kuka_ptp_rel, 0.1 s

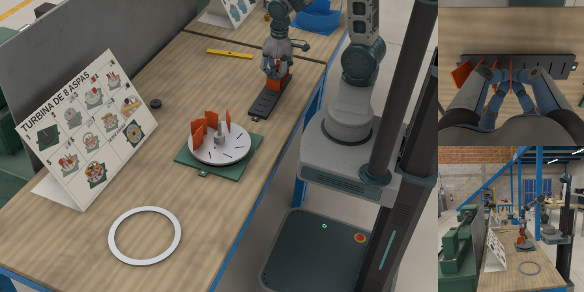R joints 84 -78 4 129 0 47 -51, 361 -197 83, 0 0 -100, 71 71 0, 5, tips 0 -13 157, 11 0 157, 0 12 157, -12 0 157. Torso joints 594. Base. Camera -61 1186 1070, 31 -66 -68, -91 -42 -1

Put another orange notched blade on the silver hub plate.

PTP_REL {A1 -0.31, A2 0.23, A3 -1.54, A4 -0.98, A5 0.00, A6 2.52, A7 0.08}
GRIP(0.0)
SET_middle({middle_x 0.0, middle_y 1.2, middle_z 0.3})
